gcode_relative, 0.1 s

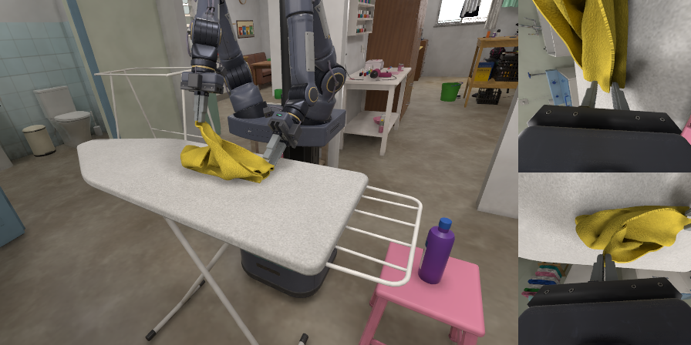R 518 0 1032, 34 0 -94, -17 98 -6, 3. L 470 198 923, 79 -9 -61, -61 7 -79, 26. Camera 1046 554 1228, -73 -51 -46, -54 84 -7

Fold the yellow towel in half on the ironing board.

T1 G91 G1 X0.0 Y0.0 Z0.0 A0.0 B0.0 C0.0 S0.2
T2 G91 G1 X0.0 Y0.0 Z0.0 A0.0 B0.0 C0.0 S0.1
